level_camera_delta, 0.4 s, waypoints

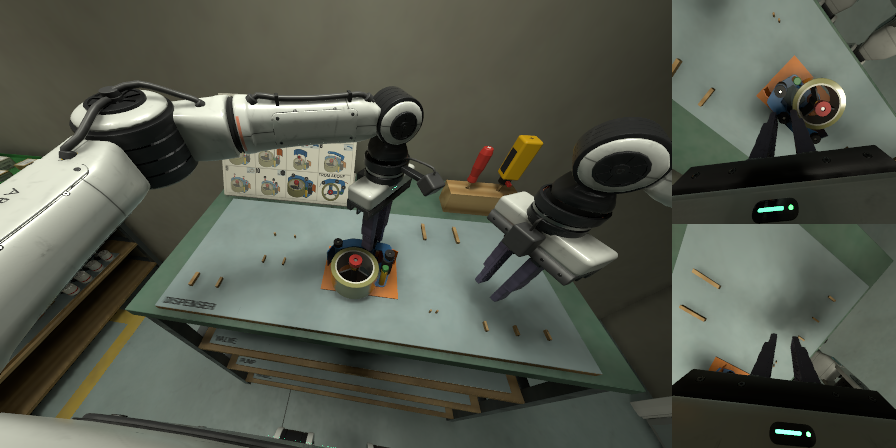R 286 372 208, 0 100 -1, 30 -1 -96, 27. L 80 373 320, 0 100 0, -70 1 -72, 24. Base. Head 8 45. Camera 464, 0 71 70, 100 0 0

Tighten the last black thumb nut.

R500500500 L500500500500399500500 B500500500
